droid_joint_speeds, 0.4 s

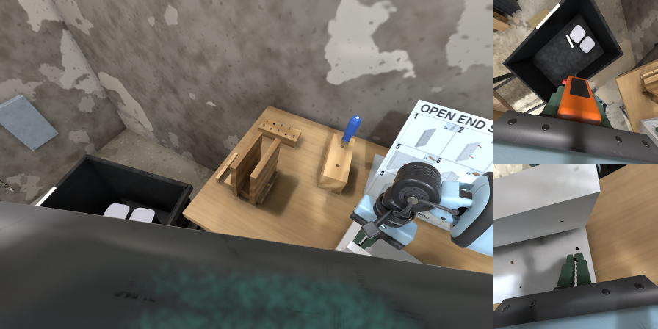R joints 64 57 -80 118 -102 81 93, 307 -235 75, -21 12 -97, 55 84 -1, 6. L joints 113 99 -75 121 103 -116 53, 248 502 384, 0 1 -100, 49 -87 -1, 42. Torso joints 510. Base. Head 9 53. Camera 96 11 626, 59 9 -80, 15 -99 0

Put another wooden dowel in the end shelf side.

[-0.07, -0.04, -0.04, -0.03, -0.09, -0.06, 0.02, 1.00, 0.00, 0.00, 0.00, 0.00, 0.00, 0.00, 0.00, 0.71, 0.000, 0.000, 0.000, 0.000, 0.00, 0.00]
